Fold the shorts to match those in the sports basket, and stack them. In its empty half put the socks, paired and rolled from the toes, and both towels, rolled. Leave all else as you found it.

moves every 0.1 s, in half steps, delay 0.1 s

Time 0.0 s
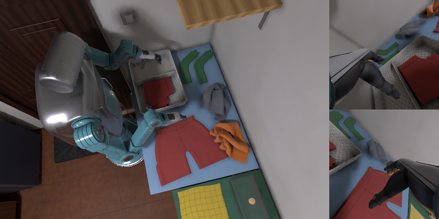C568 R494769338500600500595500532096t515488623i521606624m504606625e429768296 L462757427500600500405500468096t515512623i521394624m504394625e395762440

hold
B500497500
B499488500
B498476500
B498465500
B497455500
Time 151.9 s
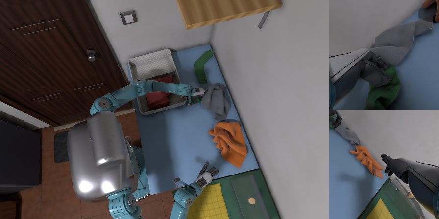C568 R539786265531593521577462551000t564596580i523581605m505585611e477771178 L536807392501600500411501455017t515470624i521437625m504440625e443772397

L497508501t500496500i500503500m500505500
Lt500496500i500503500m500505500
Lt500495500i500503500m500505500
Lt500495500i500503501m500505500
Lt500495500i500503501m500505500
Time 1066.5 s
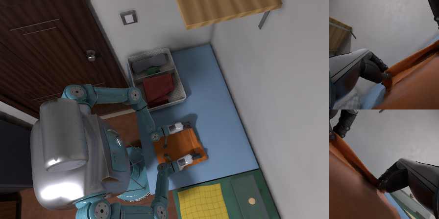C568 R529803294576559526556419519003t516536625i522553626m504555628e472750220 L517799339575561525442579481000t515463625i522449626m504448627e436743367

L482506496
L484510499
L487512500
L492514499
L496514501
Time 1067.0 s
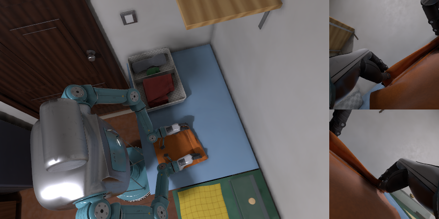C568 R529803294576559526556419519003t516536625i522553626m504555628e472750220 L513801337577559526444581481000t515463625i522449626m504448627e434745366

L497510501
hold
hold
L504504506
L510504507
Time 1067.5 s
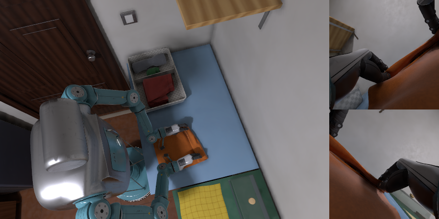C568 R529803294576559526556419519003t516536625i522553626m504555628e472750220 L513803337577559526444581481000t515463625i522449626m504448627e434746365

L513504506
L513502506
L513502506
L513502506
hold
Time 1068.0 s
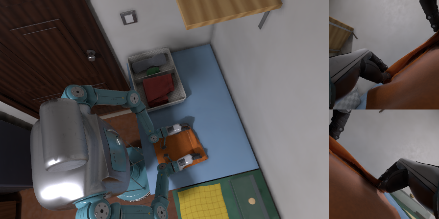C568 R529803294576559526556419519003t516536625i522553626m504555628e472750220 L516803338577559526444581481000t515463625i522449626m504448627e435746364

L504502506
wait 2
L501502503
Rt502526489i497480491m500488493 Lt503475490i497518492m501510494
R503498499t501513495i498493497m500497496 L501500503t502488495i498505497m500500497
R503496499t500498499i499508500m500508499 L501498503t501503499i499490500m500489499
Rt500491500i500512500m500511499 L501496504t501508500i499486500m500488499
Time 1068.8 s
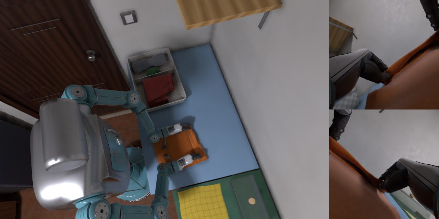C568 R529803294576559526556419519003t515537624i521555627m504556627e472750220 L516803338577559526444581481002t514463624i521447626m504446626e435745364

R503496499t500489500i500514499m500510498 L501496504t501510500i500485499m500488499
R500494500i500508498m500505498 L502496501t500510501i500491499m500494500
R498494499t500497500i500501499m500501499 L499496497t500507500i500498499m500498500
R494496498 L493498496t500506500i500502500e504496499
R490498499t500501500 L490498497t499504500m500501500
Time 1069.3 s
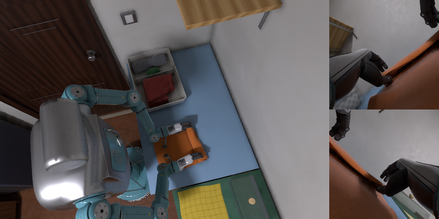C568 R529802293577559526556419519024t515527624i521567625m504566625e472749219 L516802339576559526444581481025t516473624i521432625m504434625e435745365

R488498498 L490496497t500499500i500499500
R489498496 L489498496t500491499i500502499m500502499
R489498496 L489498496t501484497i500506498m500504498
R490500497e503498499 L490498497t500500501i500501500m501500500
Lt500501501m500500501
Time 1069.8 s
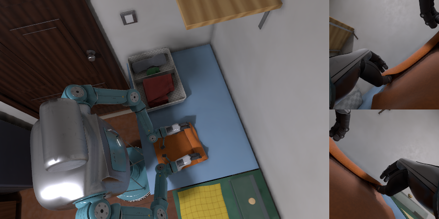C568 R526801292576559526556419519023t515528624i521566625m504566625e472749217 L513801338576559526444581481014t516466623i521437624m504437624e435744366

Lt500498500i500501500m500502500
Lt501492498i500505499m500504499
Lt500494498i500504499
Lt500499500i500501500m500501500
R498494499499500502500t500494500i500506500m500506500 L498496499499500502500t499503501i500498501m500499501
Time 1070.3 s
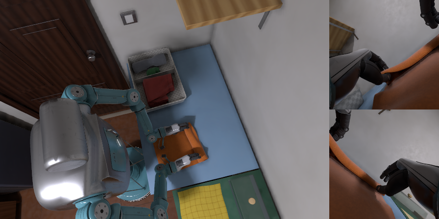C568 R526801292576559526556419519022t515528624i521566625m504566625e472749218 L513801337576559526444581481008t516463622i521440624m504439624e435744366

R494486498498500508500t500491500i500509500m500509500 L495488496498500508500t499509501i500493501m500494501
R492478498495500517500 L491478495495500517500t499514501i500489501m500489501
R492472499492500525500 L489472494492500525500t500515501i500488501m500488501
R496472501491500529500 L493472496491500529500t500510501m500492500
R501476503490500530500 L501476498490500530500m500496500e512464533
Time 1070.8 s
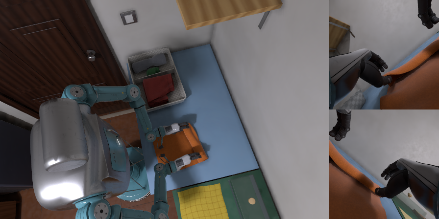C568 R524797292568570523567429522040t515520624i521574626m504574625e476745211 L511797336568570523434571478035t515478624i521428625m504428626e436739375

R507480504490500530500 L508480501490500530500i500499500e516462528
R511482504490500530500 L510482503490500530500
R513484504490500530500 L511484504490500530500
R517486505491500529500e528468503 L513488504490500530500
R517492507491500529500e529468509 L514492502490500530500
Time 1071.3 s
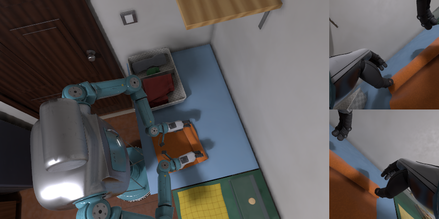C568 R525793293546588515583452528040t515519624i521575626m504575625e482737209 L512793336546588516417548472040t515481624i521426626m504426625e439730381

R517496507490500530500 L513494504490500530500
R517496507490500530500 L515496505490500530500
R519496506490500530500 L515500505490500530500
R521498507490500530500 L518498504490500530500e520470498
R521500507490500530500 L519498506490500530500e521470494
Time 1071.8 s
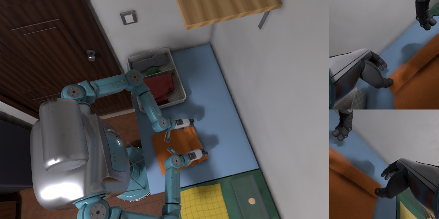C568 R529792294523597507592476531040t515519624i521575626m504575625e487731212 L514793337522597508408524469040t515481624i521426626m504426625e442725382

R521500507490500530500 L519500506490500530500e520474492
R521500507490500530500 L519502506488500530500e519478487
R518500508491500527500 L520500504490500526500
R517500505493500521500 L515500505493500521500
R510502503496500513500 L510500501496500513500
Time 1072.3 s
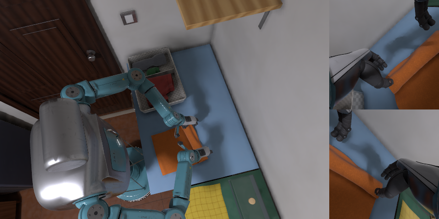C568 R533792295497600498595504532040t515519624i521575626m504575625e492725219 L518793338496600499405496468040t515481624i521426626m504426625e447718379

R504500501
L500500500
hold
hold
R506504502498500508500 L504504501498500506500
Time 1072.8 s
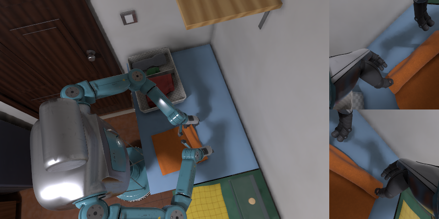C568 R534792296491600496594510531040t515519624i521575626m504575625e493724222 L519793338490599497406490468040t515481624i521426626m504426625e448718378

R510508503496500513500 L506508502496500513500
R515514505493500521500 L510514503493500521500
R515520505493500527500 L511518506492500525500
R513524506494500525500 L510522503492500525500
R507526504493500521500 L506526502493500521500
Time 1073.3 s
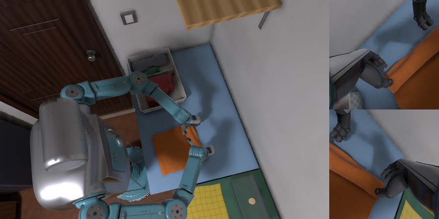C568 R536795297476597492592525531040t515519624i521575626m504575625e493723229 L521795339477597492408476469040t515481624i521426626m504426625e451718373

R504530501 L502532501496500511500
R502534501499500504500 L500536500
R500534500 L500532500
R501526498 L502524501
R500514500 L500514500
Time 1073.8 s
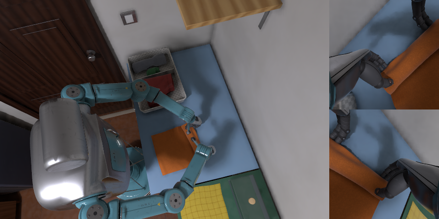C568 R537804297467594489589535530040t515519624i521575626m504575625e491726238 L521804339467594489411466470040t515481624i521426626m504426625e452723363

hold
hold
L500500500
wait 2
R499502497 L500502500
L498504499
